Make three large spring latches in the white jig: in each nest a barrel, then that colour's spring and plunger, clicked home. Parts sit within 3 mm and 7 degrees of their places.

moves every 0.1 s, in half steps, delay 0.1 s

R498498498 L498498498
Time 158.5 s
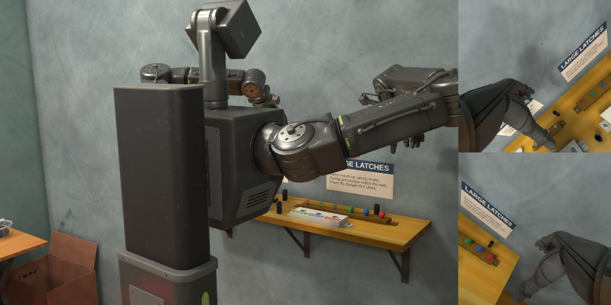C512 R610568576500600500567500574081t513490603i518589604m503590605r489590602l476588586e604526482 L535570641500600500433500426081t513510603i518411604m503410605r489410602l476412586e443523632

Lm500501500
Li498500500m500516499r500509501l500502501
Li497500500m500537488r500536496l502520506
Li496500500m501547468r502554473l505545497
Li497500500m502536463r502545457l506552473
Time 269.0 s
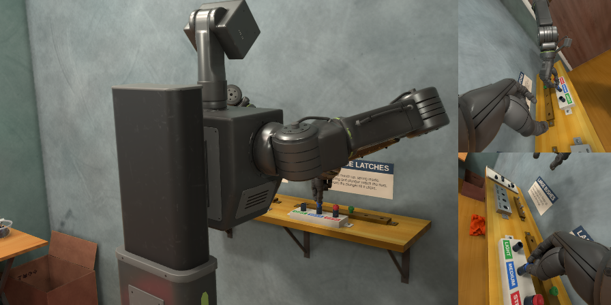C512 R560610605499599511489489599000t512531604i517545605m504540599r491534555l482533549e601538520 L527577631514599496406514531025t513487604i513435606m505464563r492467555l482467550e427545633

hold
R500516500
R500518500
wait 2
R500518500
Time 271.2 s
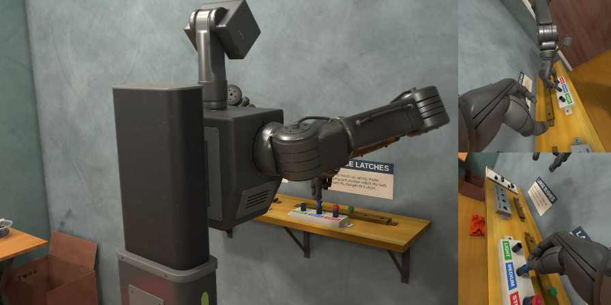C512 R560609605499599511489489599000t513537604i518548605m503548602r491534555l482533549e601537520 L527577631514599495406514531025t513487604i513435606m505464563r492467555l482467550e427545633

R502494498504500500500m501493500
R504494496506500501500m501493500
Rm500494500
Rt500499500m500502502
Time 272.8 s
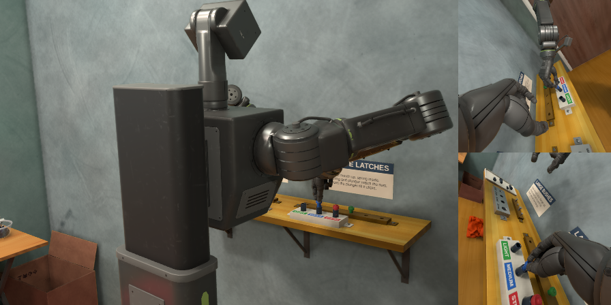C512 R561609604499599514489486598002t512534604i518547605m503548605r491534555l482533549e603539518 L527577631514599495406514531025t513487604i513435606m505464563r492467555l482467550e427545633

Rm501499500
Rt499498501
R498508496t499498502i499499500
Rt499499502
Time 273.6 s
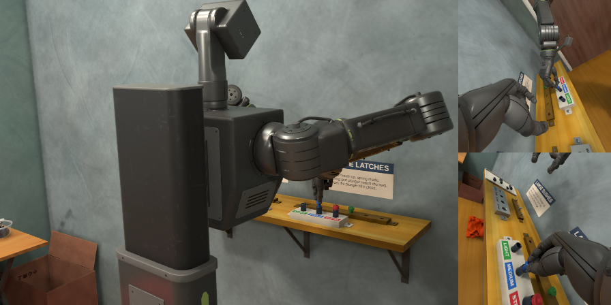C512 R561609604499599515489485598003t512532605i517547606m504548605r491534555l482533549e603540518 L527577631514599495406514531025t513487604i513435606m505464563r492467555l482467550e427545633

R501514492t500501497i501500499
R501516492t501502497i502500499m500499500
R501518494i501499499m501498501
R501518494t500501500i500498499m501497501
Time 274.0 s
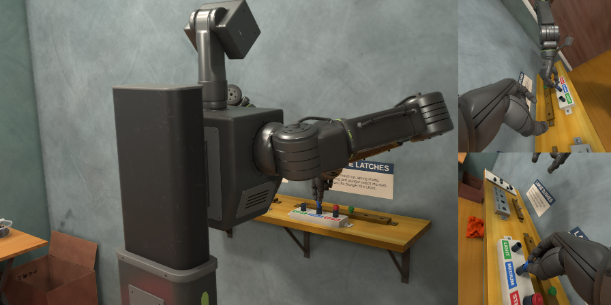C512 R561610604499599515489485598002t512534602i519548605m503549605r491534555l482533549e603540517 L527577631514599495406514531025t513487604i513435606m505464563r492467555l482467550e427545633

R501518494t500499502i499497500m501494501
Ri498495499m501493500
Rt500498503i498494499
Rt500497503i498494499m501493500
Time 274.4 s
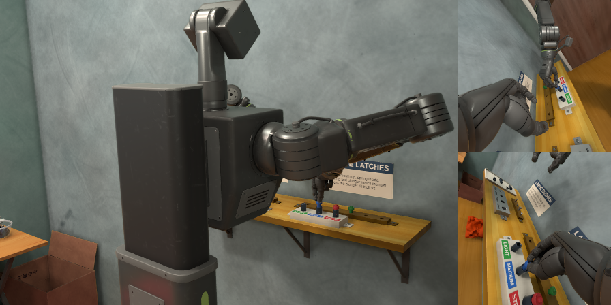C512 R561610604499599515489485598000t512533604i517545605m504547605r491534555l482533549e603540517 L527577631514599495406514531025t513487604i513435606m505464563r492467555l482467550e427545633

R500500498500500500500i498497500m500494500
Ri499502501m499498501
Rt499502498i500506501m498502500
R500498498t497493499i502506501m498507500
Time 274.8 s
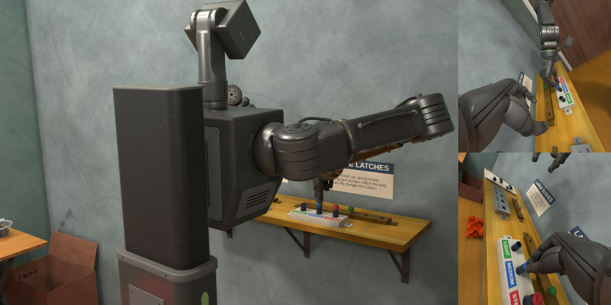C512 R561610604499599515489485598000t512531606i516544605m503544606r491534555l482533549e603541517 L527577631514599495406514531025t513487604i513435606m505464563r492467555l482467550e427545633

Rt497490499m499507500
Rt499498499i501501500m501502499
Rt502503499i498500500m502492492l500500501
R500496498t503499499i495507499m503484468
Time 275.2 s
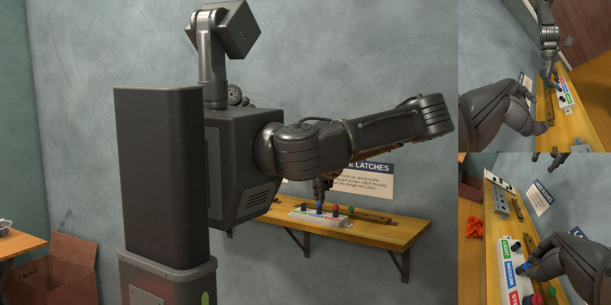C512 R561610604499599515489485598010t510526605i517548606m503549605r491534555l482533549e603540517 L527577631514599495406514531025t513487604i513435606m505464563r492467555l482467550e427545633

R500494498t503491500i497512500m502489462
R498490498t501488500i497513500
R498486498m500501487
R500484498t500496500
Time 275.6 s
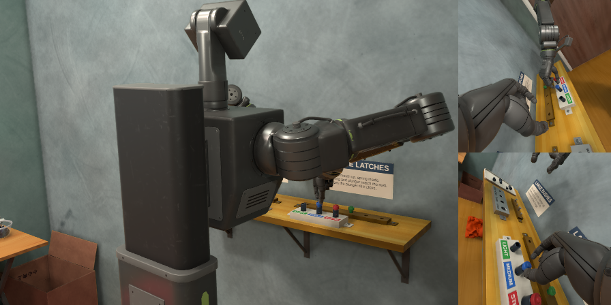C512 R561609604499599515489485598016t513519605i513560606m505536567r491534555l482533550e603539517 L527577631514599495406514531025t513487604i513435606m505464563r492467555l482467550e427545633

R502484498
R512482501499500494500m500500499
R524480505499502486500
R541482510497502476500
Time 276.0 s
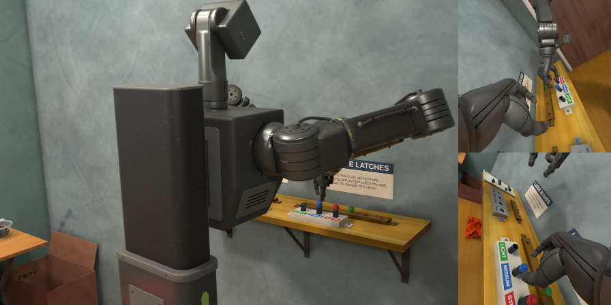C512 R562606605501599515489485598020t513516605i513562606m505535564r491534555l482533550e602536517 L527577631514599495406514531025t513487604i513435606m505464563r492467555l482467550e427545633

R555490514495502467500m500501499
R567498517496502461500
R568506519496504457500
R569516517494504457500m500500499
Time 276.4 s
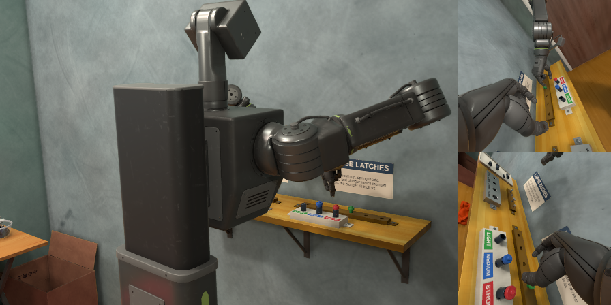C512 R572605607520597513488490599020t513516605i513562606m505536563r491534555l482533550e600532520 L527577631514599495406514531025t513487604i513435606m505464563r492467555l482467550e427545633

R561524516494504457500
R549534513494504457500
R533538510496502457500
R518534504496502463500
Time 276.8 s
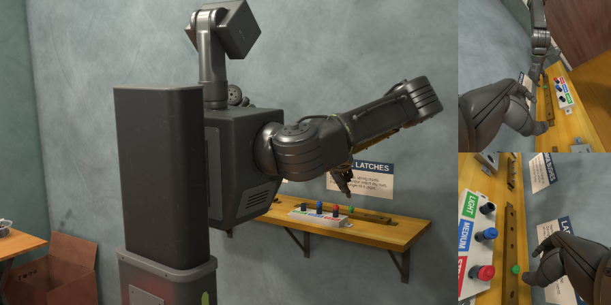C512 R584609610544589509488496599020t513516605i513562606m505536562r491534555l482533550e598534526 L527577631514599495406514531025t513487604i513435606m505464563r492467555l482467550e427545633

R506524501497502472500
R500512498498502482500
hold
R500500498
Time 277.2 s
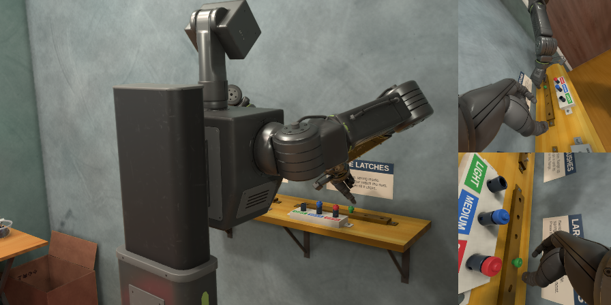C512 R585613611558581506489500599020t513516605i513562606m505536562r491534555l482533550e595535530 L527577631514599495406514531025t513487604i513435606m505464563r492467555l482467550e427545633

hold
hold
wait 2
R498510498t500506500i500494500
R498522498
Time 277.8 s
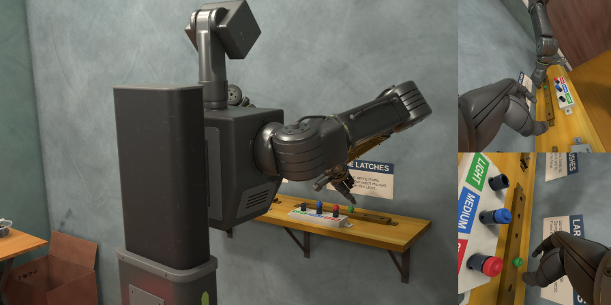C512 R585613611558581506489500599019t513517605i513561606m505536562r491534555l482533550e595536531 L527577631514599495406514531025t513487604i513435606m505464563r492467555l482467550e427545633

R500532498i500493500
R500532498t500505500i500493500
R500524498t500504500i500493500
R498514498t500504500i501493500
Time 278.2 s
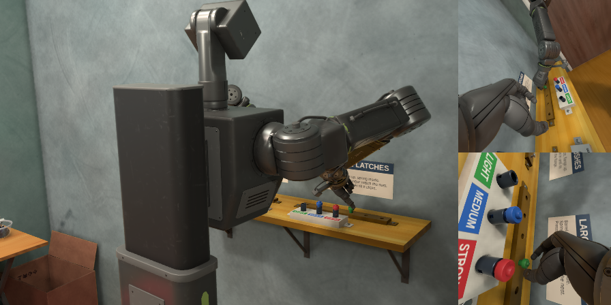C512 R585618611558581506489500599009t513523605i513553606m505536562r491534555l482533550e595540532 L527577631514599495406514531025t513487604i513435606m505464563r492467555l482467550e427545633

R500506498t500501500
Rt501506499i501494498l501500499
Rt501511497i501490496m500500498r500500498l501500498
Rt502514496i502488495m500500497
